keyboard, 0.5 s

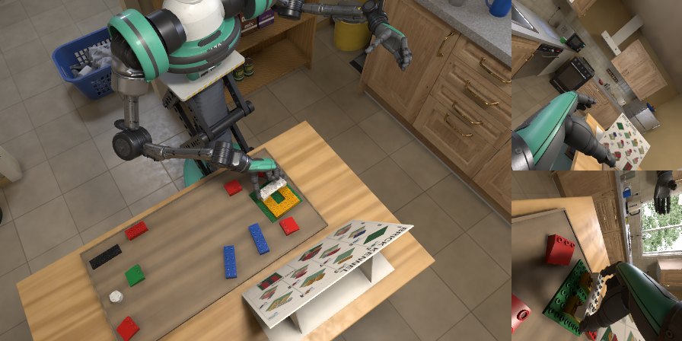R 11 1062 560, 35 82 -46, 79 1 61, 64, tips 15 -6 124, 15 101 125, 6 45 63, -10 42 56, -22 41 51. L 373 825 881, -43 2 -90, -90 -2 43, 96, tips 15 12 123, 21 -106 124, 4 -106 125, -13 -107 122, -28 -104 102. Base. Camera 2014, -3 86 50, 100 4 0

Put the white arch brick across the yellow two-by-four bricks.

R> d1 f7 i1 x15
